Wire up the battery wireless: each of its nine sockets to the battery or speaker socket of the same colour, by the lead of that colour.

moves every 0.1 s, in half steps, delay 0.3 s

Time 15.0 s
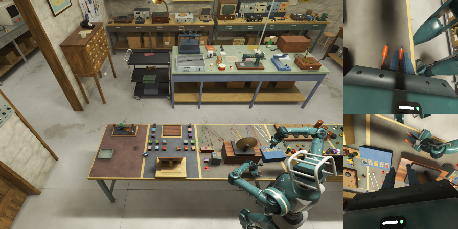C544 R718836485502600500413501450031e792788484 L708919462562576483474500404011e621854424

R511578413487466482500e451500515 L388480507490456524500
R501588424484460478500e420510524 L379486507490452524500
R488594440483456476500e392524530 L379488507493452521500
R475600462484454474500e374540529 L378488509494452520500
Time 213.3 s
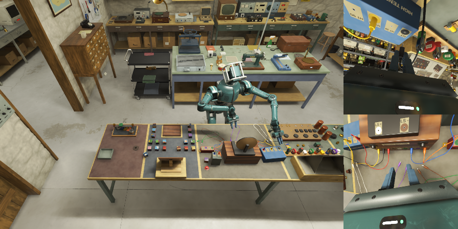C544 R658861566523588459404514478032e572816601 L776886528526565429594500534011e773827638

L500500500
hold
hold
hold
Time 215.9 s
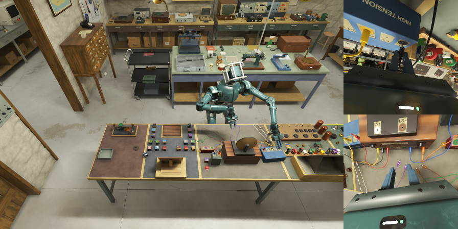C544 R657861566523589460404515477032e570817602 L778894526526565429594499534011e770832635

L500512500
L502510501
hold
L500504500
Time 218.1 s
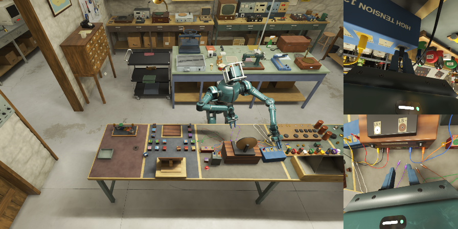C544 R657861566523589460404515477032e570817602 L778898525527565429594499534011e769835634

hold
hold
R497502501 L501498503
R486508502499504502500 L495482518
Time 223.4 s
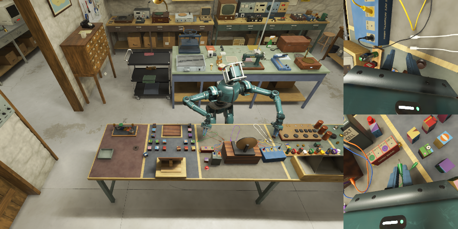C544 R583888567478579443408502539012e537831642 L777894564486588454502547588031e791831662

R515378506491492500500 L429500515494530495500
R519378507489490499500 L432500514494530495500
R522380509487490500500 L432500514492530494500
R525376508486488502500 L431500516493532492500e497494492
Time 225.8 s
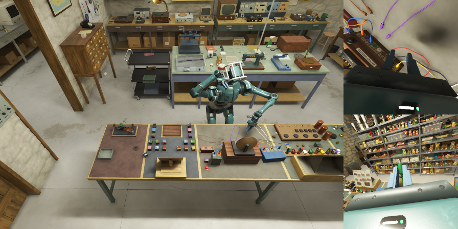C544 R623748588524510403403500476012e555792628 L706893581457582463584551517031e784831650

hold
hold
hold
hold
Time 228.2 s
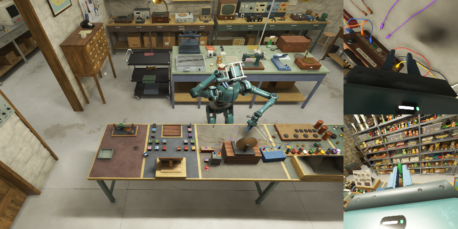C544 R623748588524510403403500476012e555792628 L706893581457582463584551517031e784831650

hold
hold
hold
hold
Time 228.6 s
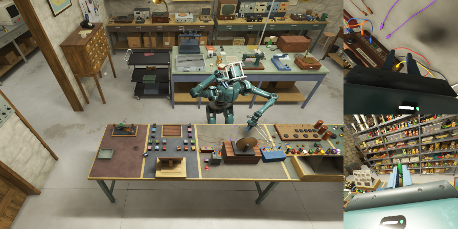C544 R623748588524510403403500476012e555792628 L706893581457582463584551517031e784831650

hold
hold
hold
hold
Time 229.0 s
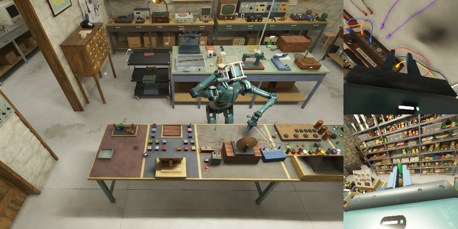C544 R623748588524510403403500476012e555792628 L706893581457582463584551517031e784831650

hold
hold
hold
hold
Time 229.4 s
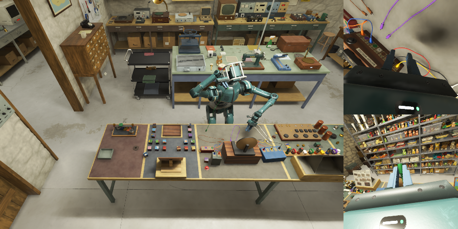C544 R623748588524510403403500476012e555792628 L706893581457582463584551517031e784831650

hold
hold
hold
hold
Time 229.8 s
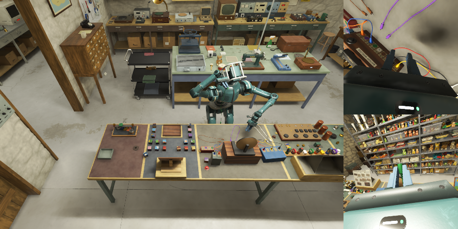C544 R623748588524510403403500476012e555792628 L706893581457582463584551517031e784831650

hold
hold
hold
hold
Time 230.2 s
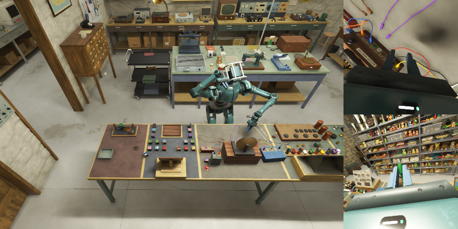C544 R623748588524510403403500476012e555792628 L706893581457582463584551517031e784831650

hold
hold
hold
hold
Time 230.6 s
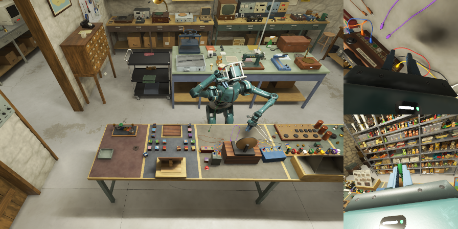C544 R623748588524510403403500476012e555792628 L706893581457582463584551517031e784831650

hold
L489498503495510497500
L477492510487520495500
L459486519478532495500
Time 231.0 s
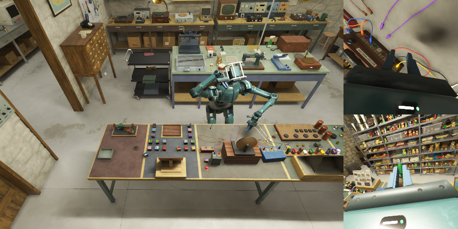C544 R623748588524510403403500476012e555792628 L706893581457582463584551517031e784831650

L441482526471542494500
L427478532468548492500
L419476535468550492500e484494478
L414474539467550494500e480492474
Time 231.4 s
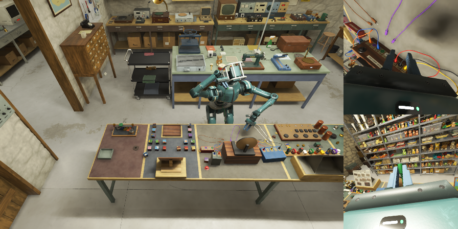C544 R623748588524510403403500476012e555792628 L699891584453579461587549495031e784831650

L411472542465552493500e472490467
L413472541466550491500e467490463
L413472541466550491500e462490460
L416476540465550493500e461482462
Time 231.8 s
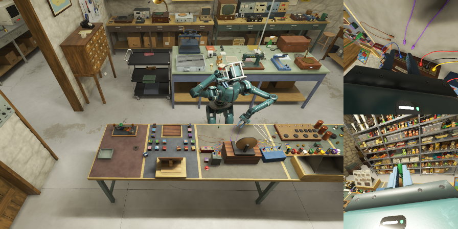C544 R623749588524510403403500476012e555792628 L681886592442572462579538452031e780831645

R500500500 L423478536467550494500e456482464
L424486528470548493500e448482462
L424492517474540493500
L432502501484524496500
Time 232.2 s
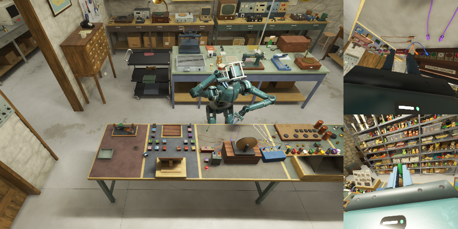C544 R623748588524510403403500476012e555792628 L663880601433567467555515418031e772828637

L443512488
L464514488
L480508492
hold
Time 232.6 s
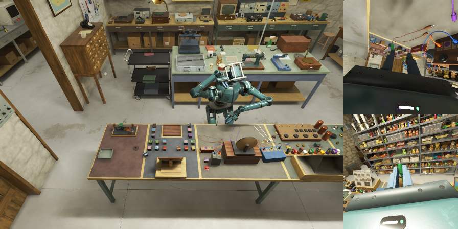C544 R623748588524510403403500476012e555793627 L647880603429565474534500406031e760825628

hold
L501500498
hold
hold
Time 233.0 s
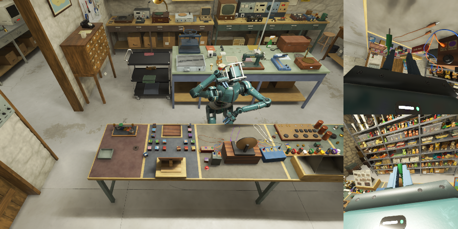C544 R623748588524510403403500476012e555793627 L643881602428565474534500406031e755827625

hold
hold
hold
hold
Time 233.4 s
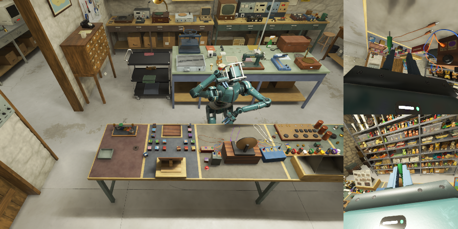C544 R623748588524510403403500476012e555793627 L643881601428565474534500406031e755827625

hold
hold
hold
hold
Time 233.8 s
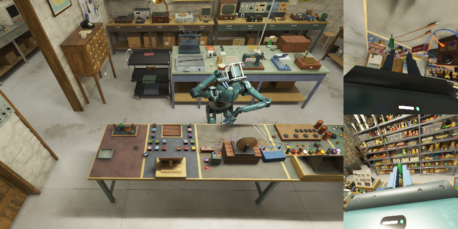C544 R623748588524510403403500476012e555793627 L643881601428565474534500406031e755827625

hold
hold
hold
hold
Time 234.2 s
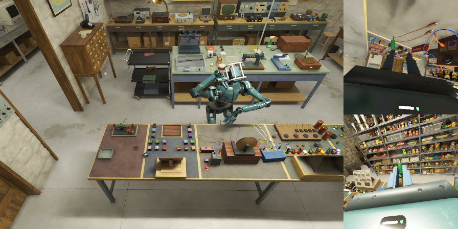C544 R623748588524510403403500476012e555793627 L643881601428565474534500406031e755827625

hold
hold
hold
hold
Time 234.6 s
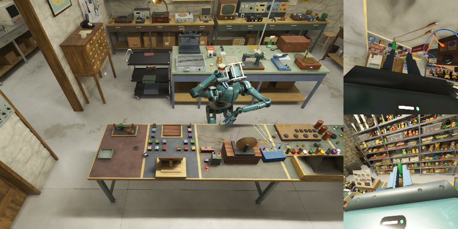C544 R623748588524510403403500476012e555793627 L643881601428565474534500406031e755827625

hold
hold
hold
hold
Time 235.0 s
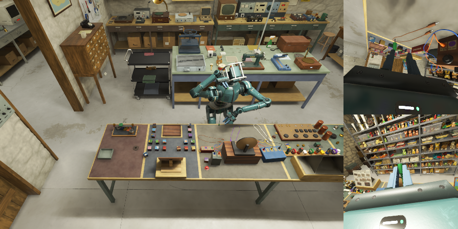C544 R623748588524510403403500476012e555793627 L643881601428565474534500406031e755827625

hold
hold
hold
hold
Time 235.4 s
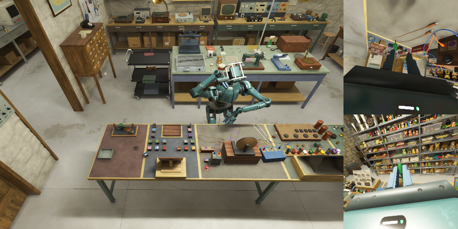C544 R623748588524510403403500476012e555793627 L643881601428565474534500406031e755827625

hold
hold
hold
hold
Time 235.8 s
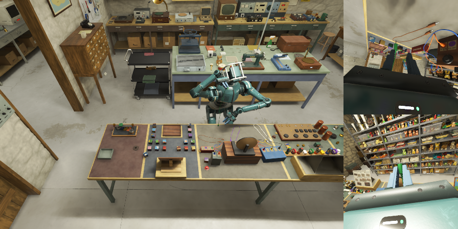C544 R623748588524510403403500476012e555793627 L643881601428565474534500406031e755827625

hold
hold
hold
hold
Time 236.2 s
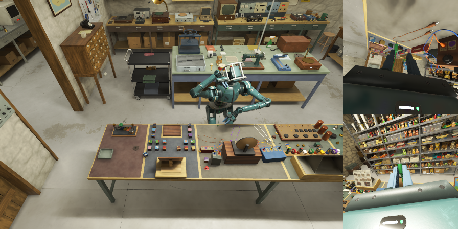C544 R623748588524510403403500476012e555793627 L643881601428565474534500406031e755827625

hold
hold
hold
hold
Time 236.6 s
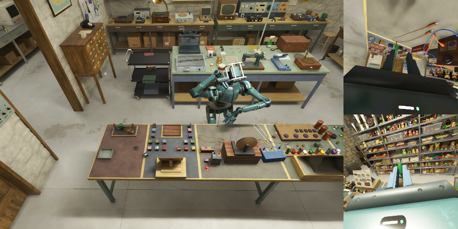C544 R623748588524510403403500476012e555793627 L643881601428565474534500406031e755827625

hold
hold
hold
hold
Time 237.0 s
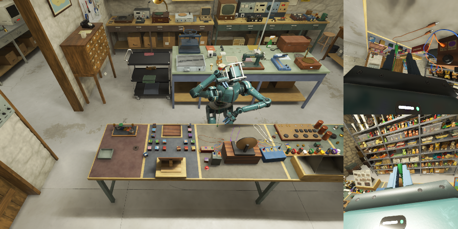C544 R623748588524510403403500476012e555793627 L643881601428565474534500406031e755827625

hold
hold
hold
hold
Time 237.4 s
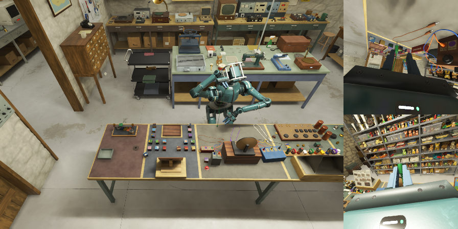C544 R623748588524510403403500476012e555793627 L643881601428565474534500406031e755827625

hold
hold
hold
hold
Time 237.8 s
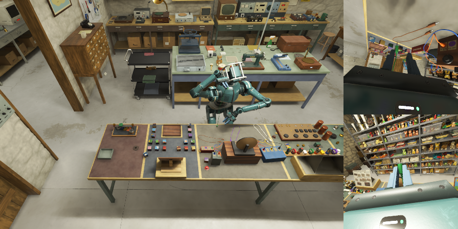C544 R623748588524510403403500476012e555793627 L643881601428565474534500406031e755827625

hold
hold
hold
hold
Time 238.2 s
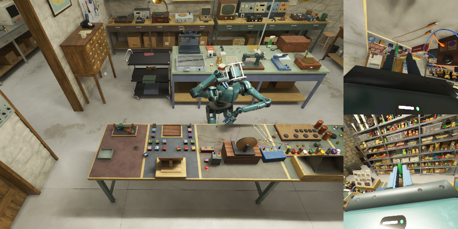C544 R623748588524510403403500476012e555793627 L643881601428565474534500406031e755827625

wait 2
L488504498504500497500
L471508494510500494505
L455512488514502489500
L445514485518502487505
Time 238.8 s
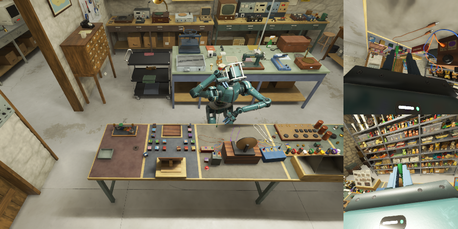C544 R623748588524510403403500476012e555793627 L643881601429565474534500406031e755827625

L444516487518502487500
L447518488515500488500
L458518490510500494500
L468516492504500497500
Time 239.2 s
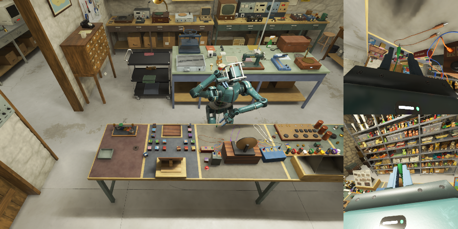C544 R623748588524510403403500476012e555793627 L632884599434573483534508406040e742823621

L476516494
L482514495500500500500
L490508497
hold
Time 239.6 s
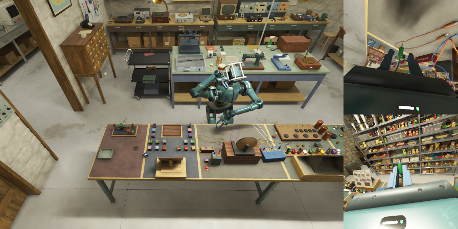C544 R623748588524510403403500476012e555793627 L624888597438577488534513407040e730826618

hold
L501500498500500500460
hold
hold
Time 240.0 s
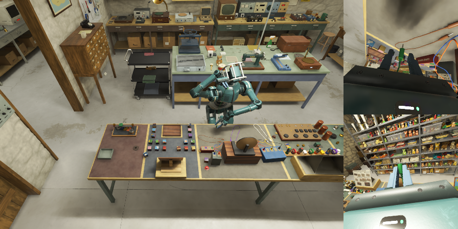C544 R623748588524510403403500476012e555793627 L622889597437577488534513407040e727827618

hold
hold
hold
hold
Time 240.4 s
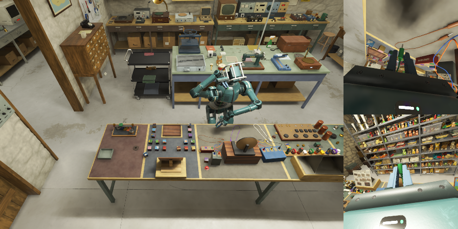C544 R623748588524510403403500476012e555793627 L622889596437577488534513407015e727828618

hold
L504496497504490500500
L507490495511480501500
L513486489518468500500
L516482486524456501500
